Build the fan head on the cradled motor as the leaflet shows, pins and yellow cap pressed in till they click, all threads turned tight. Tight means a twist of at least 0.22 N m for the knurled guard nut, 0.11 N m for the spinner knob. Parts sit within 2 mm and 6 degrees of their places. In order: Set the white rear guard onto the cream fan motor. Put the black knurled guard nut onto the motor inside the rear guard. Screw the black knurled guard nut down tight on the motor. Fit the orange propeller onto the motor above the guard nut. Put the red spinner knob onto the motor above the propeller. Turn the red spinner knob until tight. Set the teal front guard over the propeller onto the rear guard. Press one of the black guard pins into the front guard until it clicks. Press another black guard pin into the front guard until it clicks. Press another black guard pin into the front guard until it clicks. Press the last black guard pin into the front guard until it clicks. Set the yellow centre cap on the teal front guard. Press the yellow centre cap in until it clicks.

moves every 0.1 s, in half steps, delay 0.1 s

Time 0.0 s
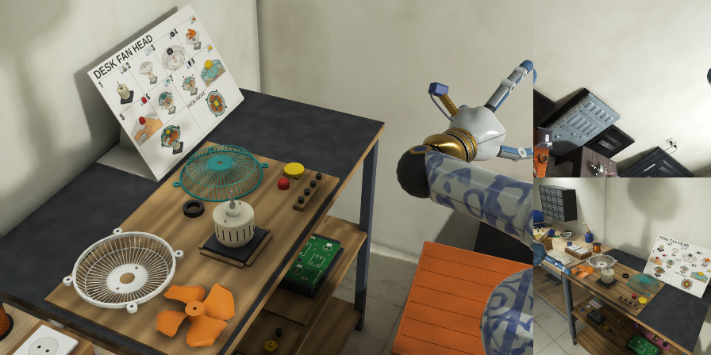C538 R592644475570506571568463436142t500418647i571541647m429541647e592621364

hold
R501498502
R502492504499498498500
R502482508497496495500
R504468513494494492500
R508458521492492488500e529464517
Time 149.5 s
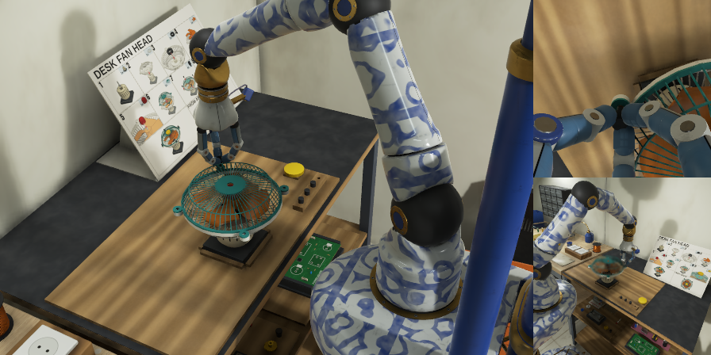C538 R468699526500600500524500403006t500486645i510503646m493506646e530602487

R502506499t502519489i472490480
R502508499t502519489m523482480
R500508500t502519489i477487482m525484480
R500510500t502521488i479485482m530485477
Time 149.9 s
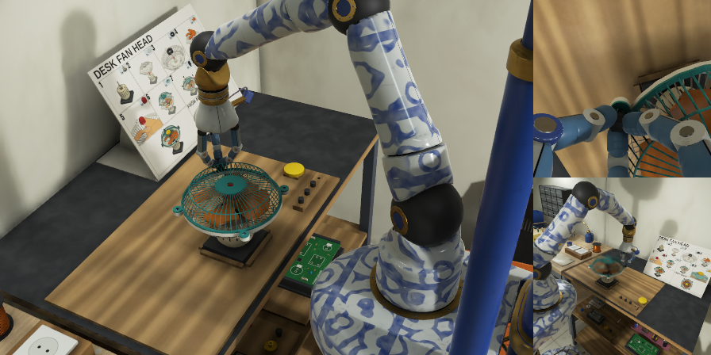C538 R468700526500600500524500403007t500486645i504506644m488502647e530602487

R501512497t501523486i477483479m534484473
R501512497t501526483i475481475m537483469
R502514499t501527481i474480473m538483466
R502516499t501527482i475479474
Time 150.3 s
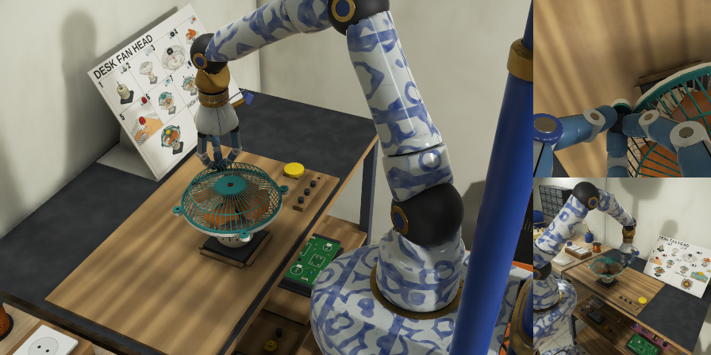C538 R468701526500600501524501403006t500487645i503506643m488502646e530603487

R502516499t501526483
R500500500500500500500
Ri474480474
hold
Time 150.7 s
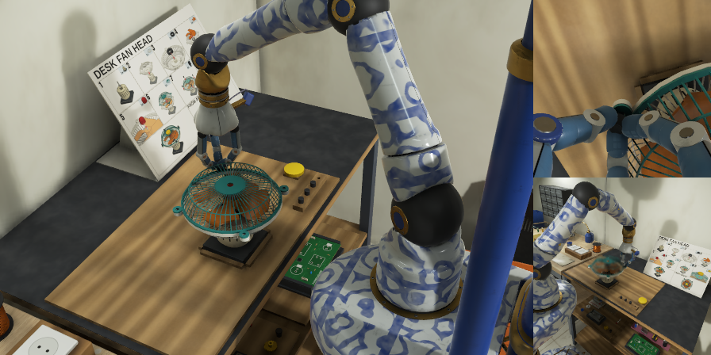C538 R468701526500600501524501403006t500487645i503507643m488502646e530603487

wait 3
R501502497499500498500
R501500497t500520488i479484481m531486477
Rt500507497i492494495m512495494
Rt500499500i500501500m500501500
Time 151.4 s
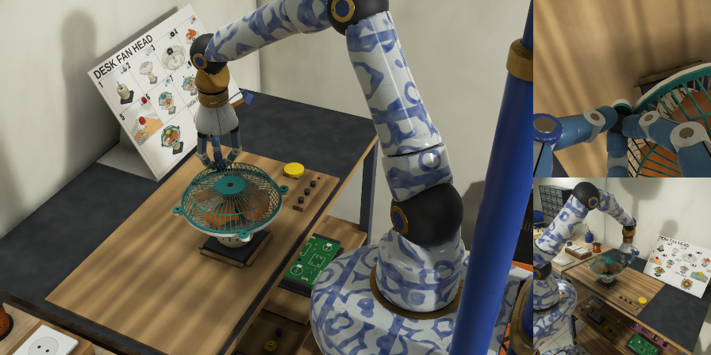C538 R468701526500600500524500403006t500487645i502507643m488502647e530603487

Rt500499500i501501500m499501500
Rt500499499i501501499
Rm500501499
Ri501501500
hold
R500500500i501502501
R501492502
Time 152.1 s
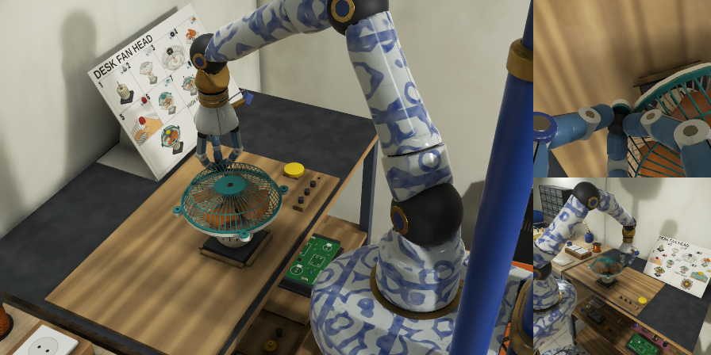C538 R468701525500600500524500403011t500484644i504507643m485504647e530603487

R499484503
R500478504
R500480504m501499500
R499488503t500499501i505501501m498502500
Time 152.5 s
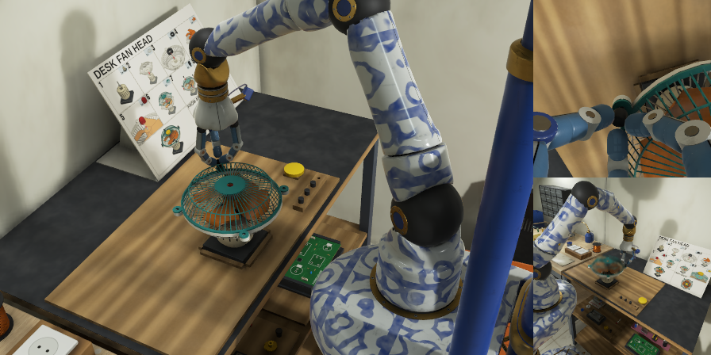C538 R468698526500600500524500403012t500484644i505509643m485504647e530602487

Rt500499502i508501502m499504500
Ri508500503
Ri506500502m500503500
Rt500501500i501498501m503500500
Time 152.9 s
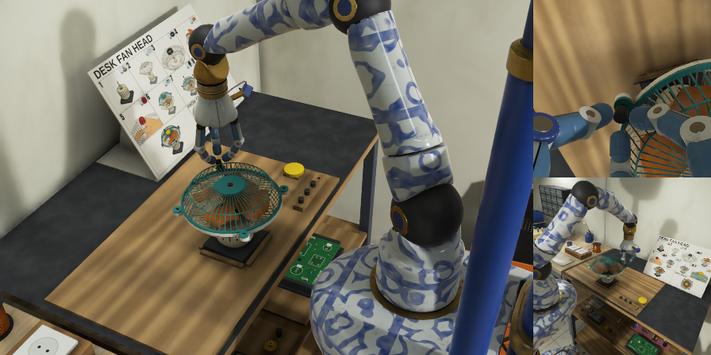C538 R468697526500600500524500403017t500483646i512509646m484507647e530602487

Rt500504500i497497500m505499500
hold
Rt500504500i497498500m505498500
Rt500504500i497498500m504497500
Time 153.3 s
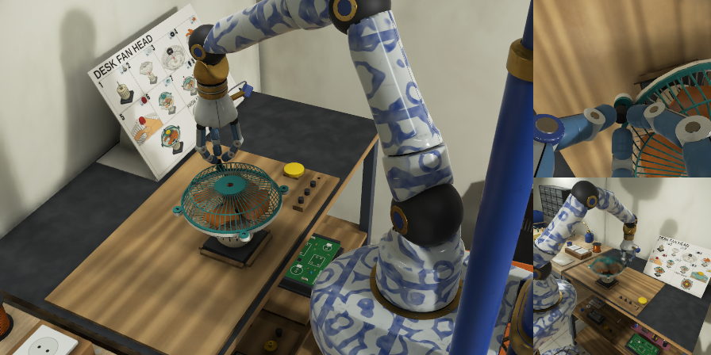C538 R468697526500600500524500403011t500486646i511507646m488507647e530602487

Rt500504501i497498501m504497500
Rt500504501i496498501m505497500
Rt500505500i496497500m505497500
Ri497498499m503499499
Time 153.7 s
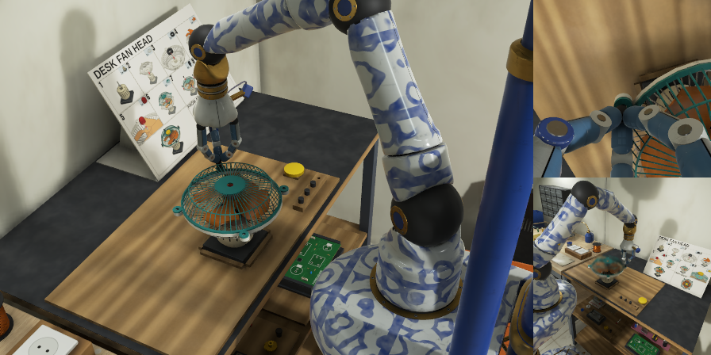C538 R468697526500600500524500403002t500491647i508505647m493504647e530602487

Rt500509495i488493493m511494493
Rt500505497i493496496m506496496
Ri494497497
Rt500504498
hold
R500504500
R500506500
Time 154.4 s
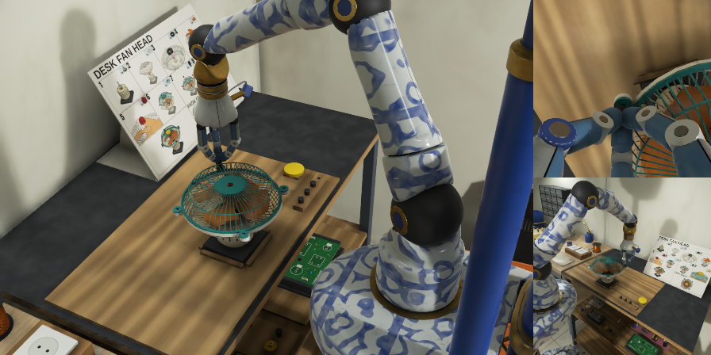C538 R468697526500600500524500403000t500492647i507504647m494503647e530602487

R500510500
R501512502i495497497m505497497
R502514504t500504498m505497498
R502516504t500515492i482489487m518489488
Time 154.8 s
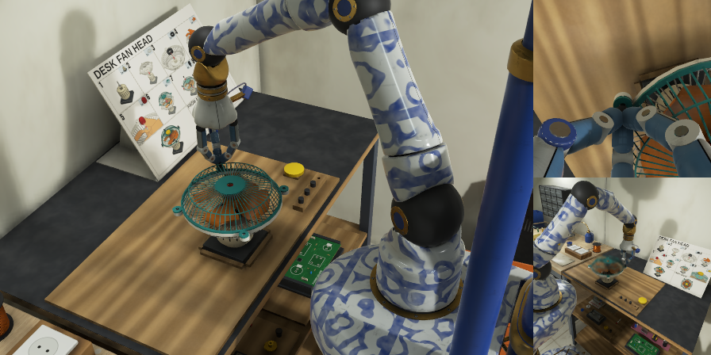C538 R468697526500600500524500403000t500493647i507504647m494504646e530602487

R502518504t500522486i472484477m527483478
R502522504
R499500503t500521486m527483478
R500500504t500521486i472483476m528483477
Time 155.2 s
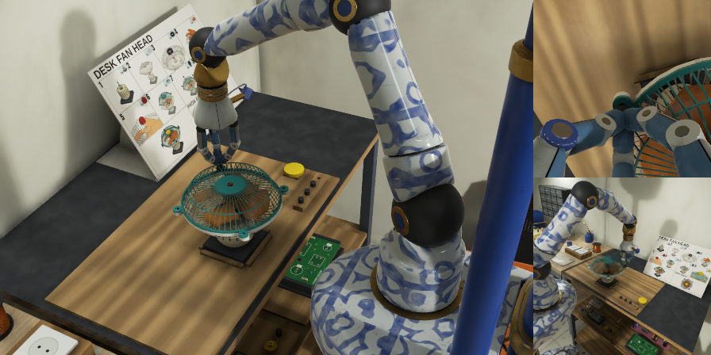C538 R468698526500600500524500403000t500495646i506504646m495504646e530602487

Rt500522485i471483475m528482475
Ri470482474m529482474
Rt500523484i470482473m530482473
Rt500524483i469482472m530481472
R503502501m530482472
R504498503t500518488i476486480m524486481
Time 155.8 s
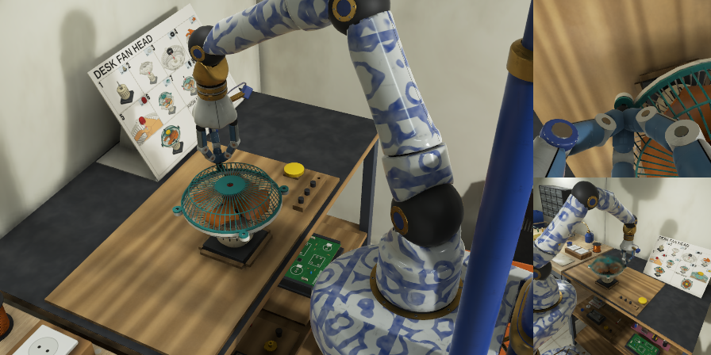C538 R468697526500600500524500403000t500495646i506504646m495504646e530602487

R504496503t500511493i483490488m517490488
R501496502t500505496i491495494m509495494
Rt500500499i497499498m503499498
Ri497499498
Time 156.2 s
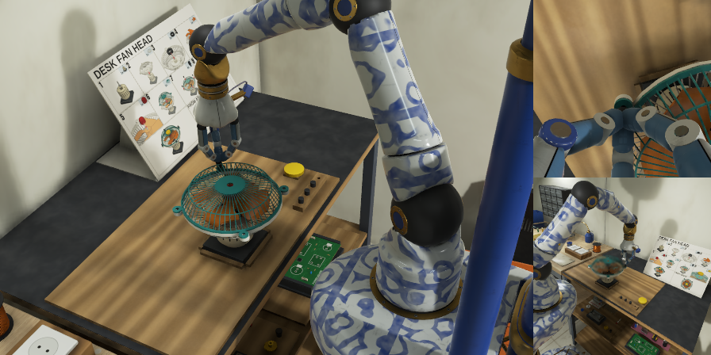C538 R468697527500600500524500403000t500494646i506503646m495504646e531602487

Rm503499498
Rt500501499i497499498m503499498
Rt500496499i501501499m498501499
Rt500489500i508505500m491506500
Rt500487501i512507501m488508501
Ri510506501m490506501
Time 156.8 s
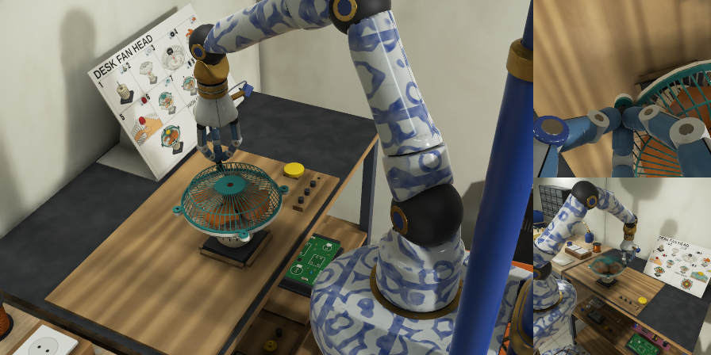C538 R468697526500600500524500403005t500488645i509505646m492506645e530602487

Rm494503501
Rt500499500i502501500
Rm499500500
Rm500499500
Rt500501500i499500500
hold
R499500498i499499500m501499500
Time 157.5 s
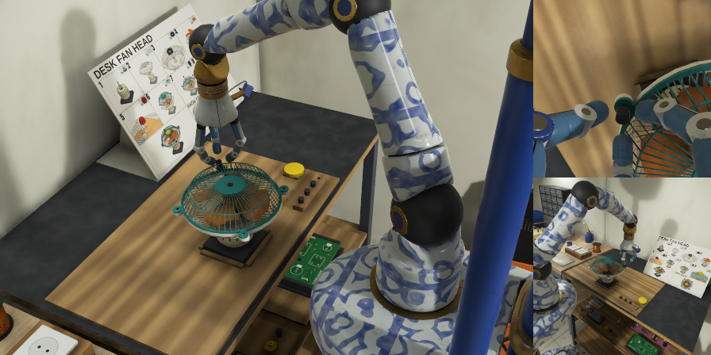C538 R468697526500600500524500403026t500479646i518511647m482511647e530602487

R498506496
R500514496
R501516497
R500514500
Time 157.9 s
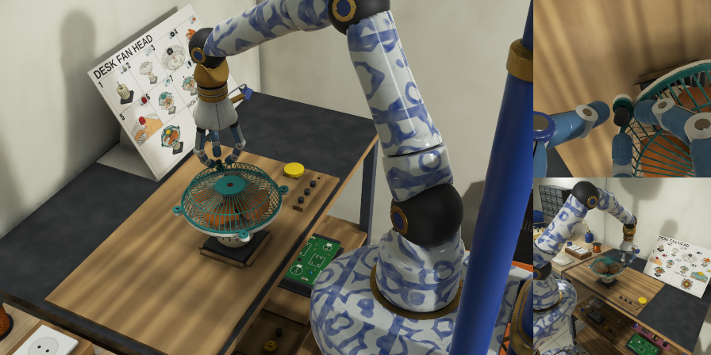C538 R468699526500600500524500403024t500480646i517510647m483510647e530602487

hold
R500502500
Ri499499500m501499500
Rt500504500i495497500m504497500
hold
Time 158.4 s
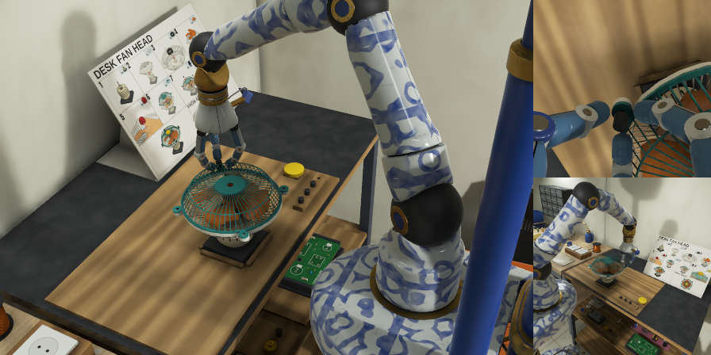C538 R468700526500600500524500403024t500480646i517510647m483510647e530603487

Rt500504500i495497500m504498500
Rt500504500i495497500m505498500
Rt500504500i495497500m505498500
Rt500504500i495497500m505497500
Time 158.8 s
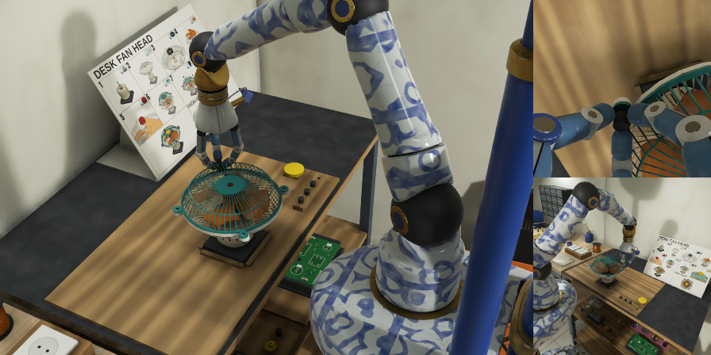C538 R468700526500600500524500403013t500485646i512507647m487507647e530603487

Rt500502499i496498498m504498498
Rt500513492i481490487m518489487
Rt500524484i469483473m530482474
Rt500529480i465480466m535480467
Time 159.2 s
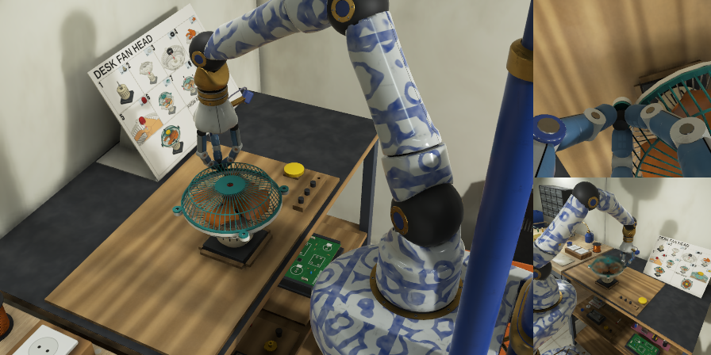C538 R468700526500600500524500403008t500487646i510505647m490506647e530603487

hold
Ri466481468
hold
Rm533479469
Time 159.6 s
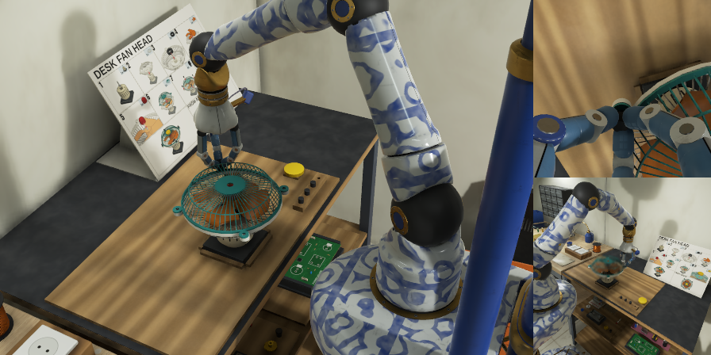C538 R468700526501600500524500403006t500488645i508504646m491507646e530603487

Rt500526482i467481469m532479470
Rt500521487i472484477m526482478
Rt500519489i475486480m524483481
R501498502
R503498501
hold
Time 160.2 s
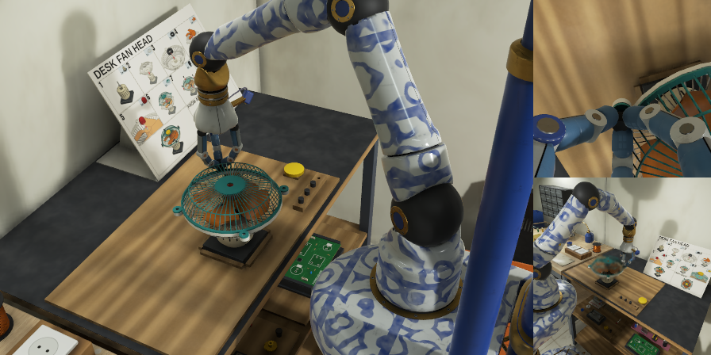C538 R468700526500600500524500403006t500488645i509504646m490506646e530603487

R504500500t500521488i474486479m526483479
Rt500521487i473485478
Rt500522486i472485477m527482477
Rt500525484i469483473m530481473
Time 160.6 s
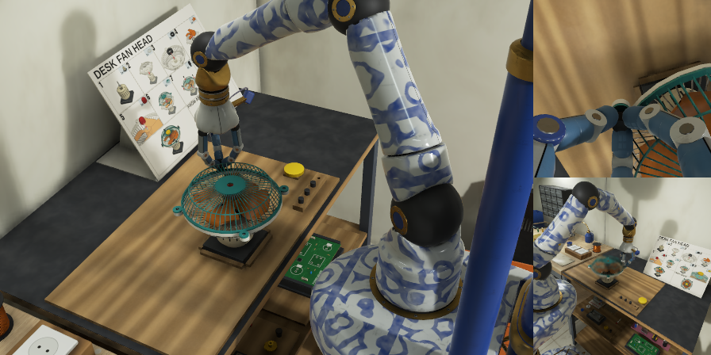C538 R468700526500600500524500403006t500488645i509504646m490506646e530603487

Rt500528481i466481468m533479469
R503500501499500503500
R505500502497500508500
R505498502497500513500
R504498503498500510500
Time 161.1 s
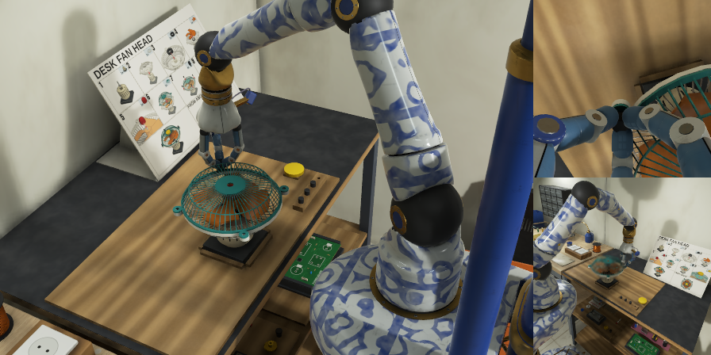C538 R469700526496600499524500403006t500488645i508504646m491506646e531602487

R503500501
R500502500
R500506500
R501508502
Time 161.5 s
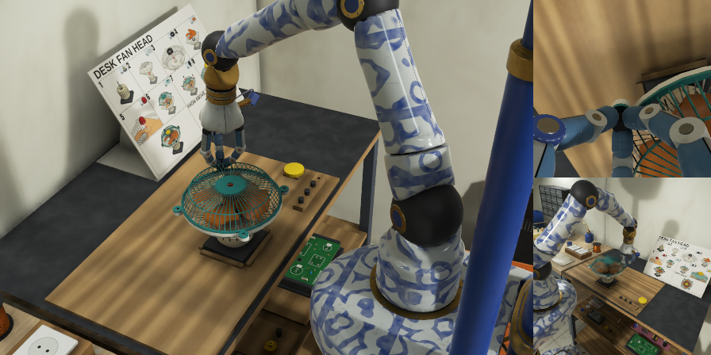C538 R469700526493600499524500403006t500488645i508504646m491506646e534601487

R501510502
R500512500
R500512500
R500514500
